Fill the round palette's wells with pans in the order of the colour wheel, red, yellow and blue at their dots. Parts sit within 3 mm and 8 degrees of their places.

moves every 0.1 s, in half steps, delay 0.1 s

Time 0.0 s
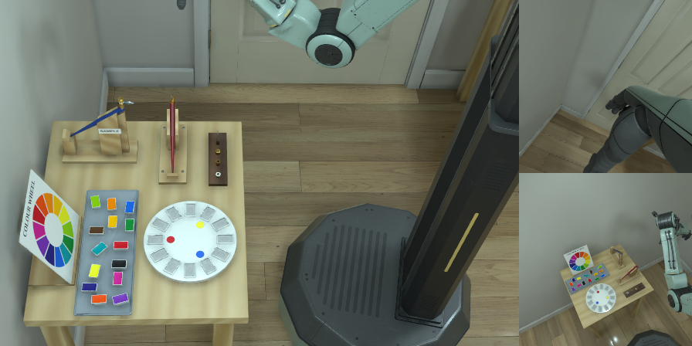C555 R473789583490599505507496600115t519487648i527625649m505626650r484626645e552778531

hold
Rm500498500
Ri497500500m500477498r500488501
Ri495500500m501448482r500451492
Ri493500499m502437455r502430465
Rm502455450r503442438
Rm502481466r503474446
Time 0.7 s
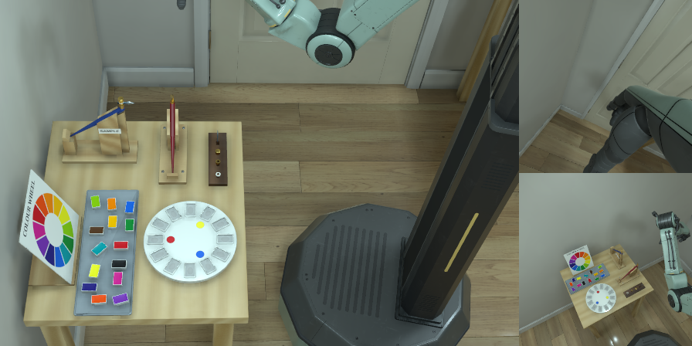C555 R473789583490599505507496600098t519487648i523624649m506584639r483590642e552778531

Rm501496487
Rm500499493r500500492
Ri500501500m500500494
R500504492499496502500t500503501i500497500
R501508480498492506500t500507501i500493500
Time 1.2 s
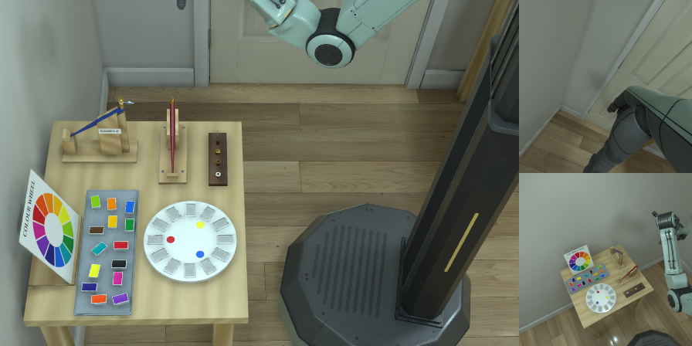C555 R473789583490599505507496600080t520487647i520621650m508553591r486548580e552778531

R504516462495488511500t500510501i500491500
R505526445494484515500t500511500i500491500
R503534428494482515500t500510500i500490500
R503542414494480515500t500510500i500490500
R503544405493480517500t500510500i500490500
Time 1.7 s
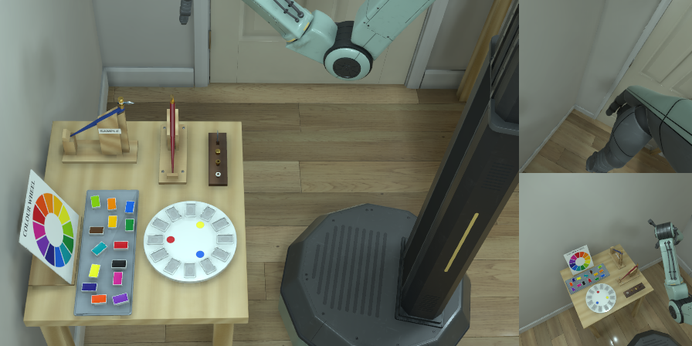C555 R473794570480598499495500600060t520501649i520607650m508553590r486548580e563784526

R503546405493482517500t500511500i500490500
R503546405493482517500t500511500i500489500
R503544405493480517500t500510500i500489500
R503544405492480514500t500510500i500489500
R503546407492480514500t500510500i500495500
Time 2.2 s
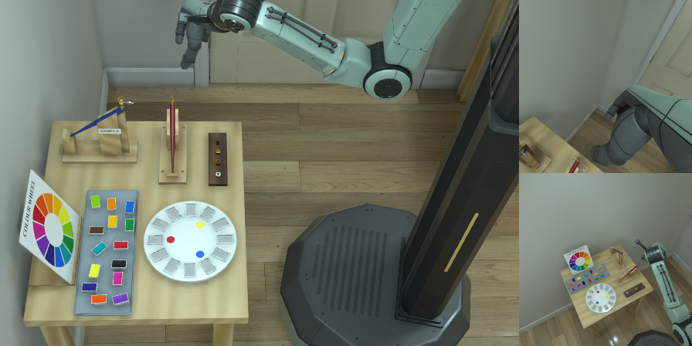C555 R474806544466593489476503597035t520517649i520590650m508553589r486548580e582789520

R503546407493480517500t500510500i500495500
R503546407493480517500t500503499i500494499r500500499
R503546407491480516500t501514497i502480496m500500497r500500497
R501546407491482516500t500501500i500499500m500500501r500501500
R501546407493482517500t500503500i500499500m500500501
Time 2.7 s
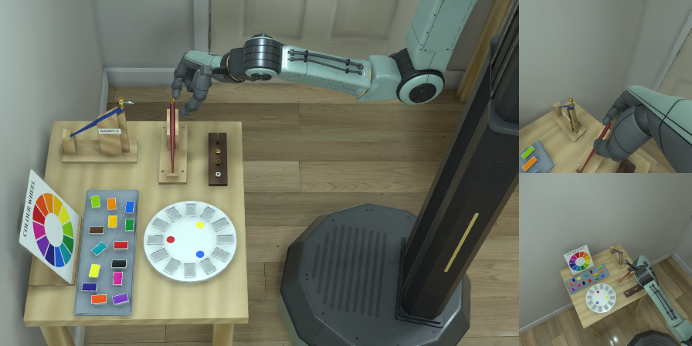C555 R474818520457588478460503591019t520528648i520580650m508552589r486548580e597791519

R501546405493480517500t499496502i498509502r500500501
R501542415491480516500i499505501
R501536430492480514500t500498500
R500526448494482513500
R501518467495488511500
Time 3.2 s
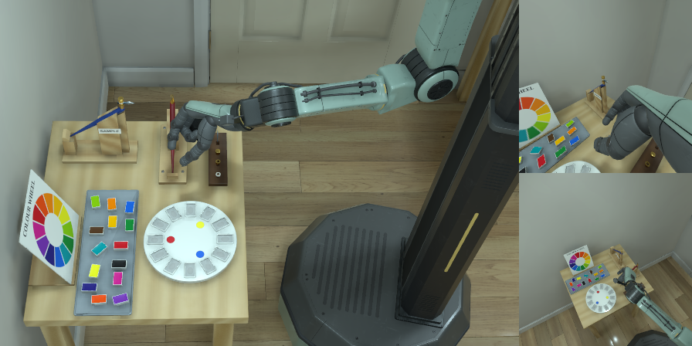C555 R474830492449578463442501582017t519531649i520581650m508553590r487548579e604790521

R500510484496492505500
R500504494
hold
hold
hold
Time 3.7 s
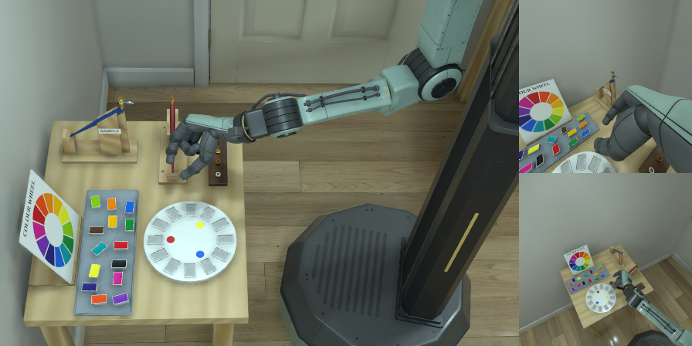C555 R474832487448574458437500578017t520530648i520581650m508553590r487548579e605790522

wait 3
R500498500
hold
Re500510500
Re500518500
Re500520500
Re500520500
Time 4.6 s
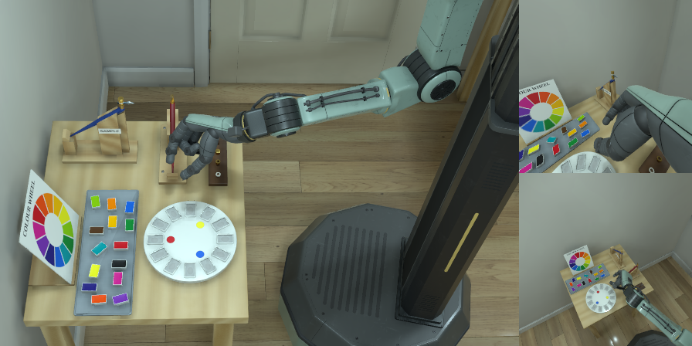C555 R474832487448574458437500578017t520530648i520581650m508553590r487548579e605792522

Re500522500
Re500526500
Re498528499
R498498499e498532499
Re496534499
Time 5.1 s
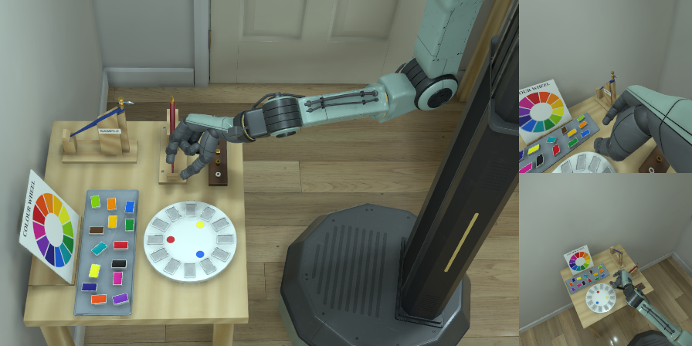C555 R474832487448574458437500578017t520530648i520581650m508553590r487548579e605799522

Re496538499
Re496540499
Re494540498
R500498500e492540498
Re492540498
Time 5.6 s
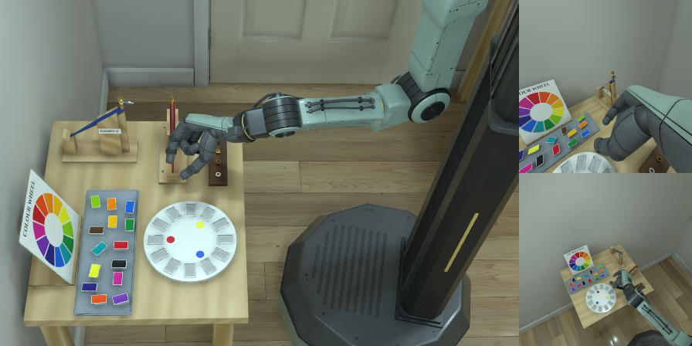C555 R474832487448574458437500578017t520530648i520581650m508553590r487548579e604809521

Re491540495
Re491540495
Re489540495
Re489540495
Re487540494
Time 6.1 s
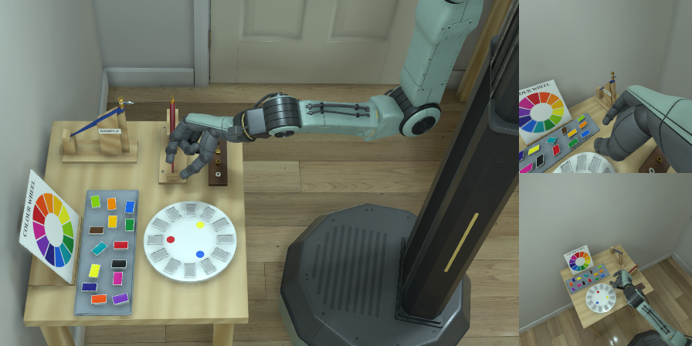C555 R474832487448574458437500578017t520530648i520581650m508553590r487548579e601820520

Re485540494
Re485540494
Re483540493
Re483540493
Re481538493
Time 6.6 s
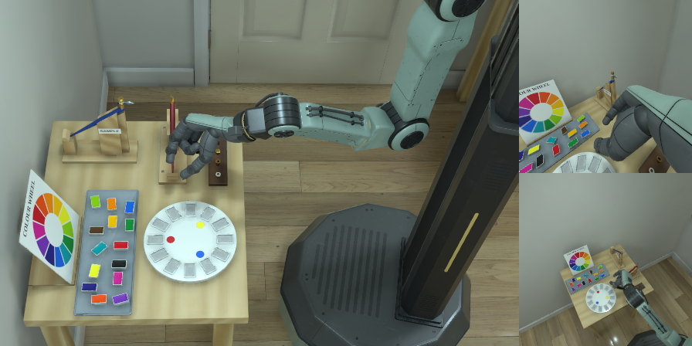C555 R474832487448574458437500578017t520530648i520581650m508553590r487548579e597831519

Re481538493
R500502500e479538492
Re477538492
Re477538492
Re476536489
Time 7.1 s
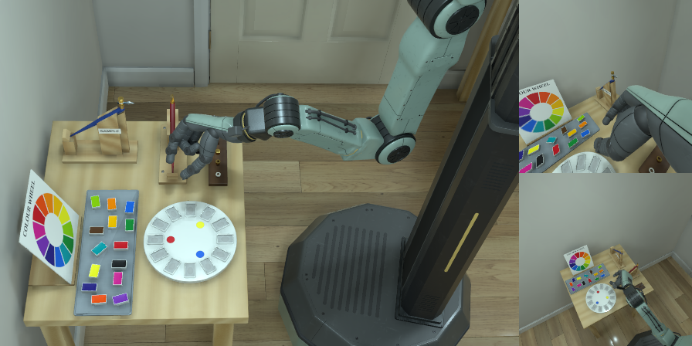C555 R474832487448574458437500578017t520530648i520581650m508553590r487548579e591842516

Re477532492
Re481524493
Re487520494
Re489516495
Re491514495
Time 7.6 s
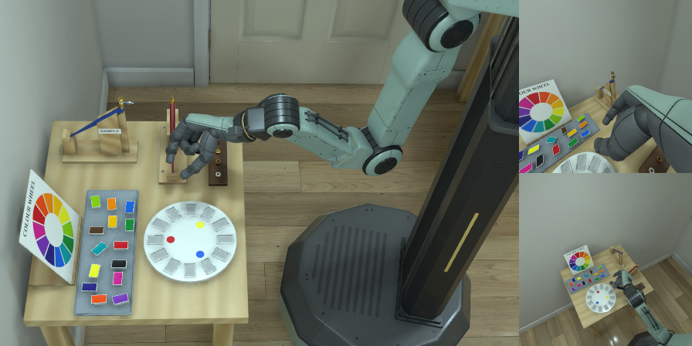C555 R474832487448574458437500578017t520530648i520581650m508553590r487548579e585849514

hold
R500502500e498508499
Re498506499
hold
hold
